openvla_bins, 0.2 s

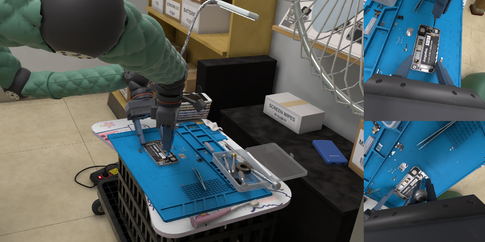R -40 63 1141, -6 90 43, -12 43 -90, 10. L -87 54 1257, 25 94 -22, -89 14 -43, 57. Base. Camera 618, 6 -90 -43

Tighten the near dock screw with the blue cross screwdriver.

128 128 127 125 179 153 1 128 128 128 128 128 128 131 128 128 128
